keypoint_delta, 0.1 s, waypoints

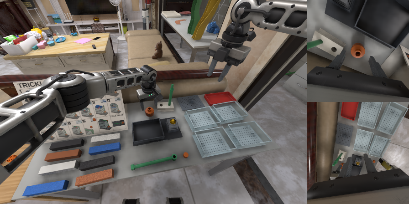R 249 264 386, 0 100 0, 63 0 -77, 36. L -23 484 414, 0 100 0, -91 0 -41, 70. Base. Camera 1314, 0 74 68, 100 0 0

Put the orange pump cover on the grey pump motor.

R499500500502500500501500500 L500527500499499499499500499 B499500500
